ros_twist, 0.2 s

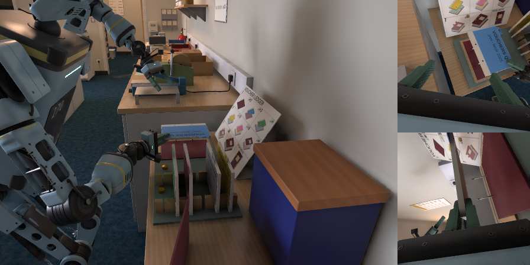R 453 135 102, 71 70 0, -1 0 -100, 10. L 457 373 265, 56 -32 -76, -50 -86 0, 110. Base. Camera 445 -911 591, 13 90 -41, 99 -14 1

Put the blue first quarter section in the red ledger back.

right_twist: {linear: {x: -0.001, y: 0.002, z: -0.054}, angular: {x: 0.00, y: 0.00, z: 0.00}}
right_gripper: {position: 0.000}
left_twist: {linear: {x: 0.000, y: 0.000, z: 0.000}, angular: {x: 0.00, y: 0.00, z: 0.00}}
left_gripper: {position: 0.110}
cmd_vel: {linear: {x: 0.000, y: 0.000}, angular: {z: 0.00}}
